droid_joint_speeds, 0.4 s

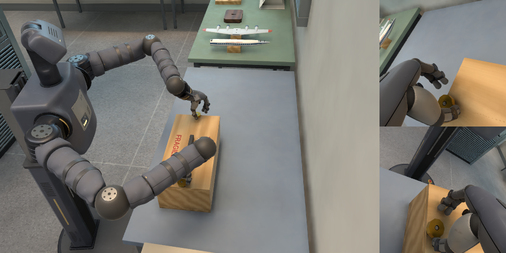R joints 82 45 -81 83 120 -104 -105, 480 -225 157, 0 1 -100, -85 53 0, 46, tips 9 16 124, 24 77 125, 6 77 125, -10 40 66, -22 39 59. L joints 93 31 -97 103 57 -100 114, 565 148 157, 0 0 -100, -73 -68 0, 44, tips 24 -18 124, 24 -77 126, 6 -77 125, -10 -41 66, -22 -39 59. Torso joints 671. Base. Camera 572 -971 1054, -4 75 -66, 100 -1 -7

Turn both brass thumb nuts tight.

[-0.05, 0.17, 0.03, 0.37, 0.03, 0.10, 0.17, 0.49, 0.008, 0.001, 0.001, 0.000, 0.000, 0.000, 0.000, 0.000, 0.000, 0.000, 0.000, 0.000, 0.000, 0.000, 0.000, -0.01, 0.19, 0.00, -0.01, -0.05, 0.11, -0.17, 0.49, -0.016, 0.003, 0.001, 0.000, 0.000, 0.000, 0.000, 0.000, 0.000, 0.000, 0.000, 0.000, 0.000, 0.000, 0.000, -0.001, 0.000, 0.000, 0.000]
